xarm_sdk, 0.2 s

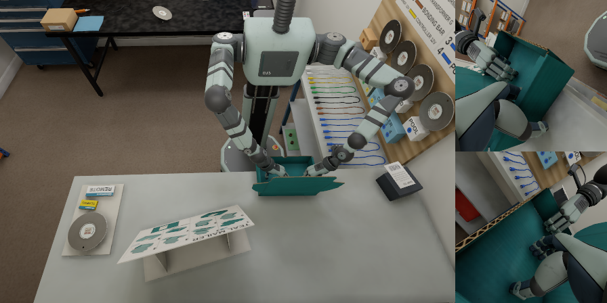R 467 21 874, 16 0 -99, 5 100 1, 62, tips 11 3 104, 16 78 105, 3 76 105, -11 77 102. L 473 190 879, 21 13 -97, -2 99 12, 31, tips 12 -17 104, 17 -59 105, 4 -61 105, -11 -61 102. Base. Camera 909 -198 1874, -50 0 -86, 0 100 0
right.set_servo_cartesian([466.9, 20.8, 874.2, 179.5, 9.2, 176.9])
right.set_gripper_position(650)
right.move_thumb(10.6, 2.8, 104.0)
right.move_index(16.1, 77.7, 104.5)
right.move_middle(2.9, 76.3, 105.4)
right.move_ring(-10.5, 76.7, 102.1)
left.set_servo_cartesian([473.0, 190.3, 878.6, 172.7, 12.2, 179.7])
left.set_gripper_position(326)
left.move_thumb(12.4, -16.8, 104.4)
left.move_index(17.3, -59.5, 104.9)
left.move_middle(3.6, -61.1, 105.0)
left.move_ring(-10.9, -61.5, 101.7)
base.move(0.0, 0.0, 0.0)

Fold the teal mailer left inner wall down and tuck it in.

right.set_servo_cartesian([464.9, 16.0, 862.4, 180.2, 8.7, 177.2])
right.set_gripper_position(634)
right.move_thumb(12.8, 3.7, 104.6)
right.move_index(17.6, 75.5, 105.3)
right.move_middle(2.9, 76.5, 105.4)
right.move_ring(-10.5, 76.9, 102.1)
left.set_servo_cartesian([473.5, 190.1, 878.8, 173.1, 11.5, 179.8])
left.set_gripper_position(318)
left.move_thumb(12.4, -19.8, 104.4)
left.move_index(17.3, -60.5, 104.9)
left.move_middle(3.6, -60.1, 105.0)
left.move_ring(-10.9, -60.5, 101.7)
base.move(-0.1, 0.0, 0.0)
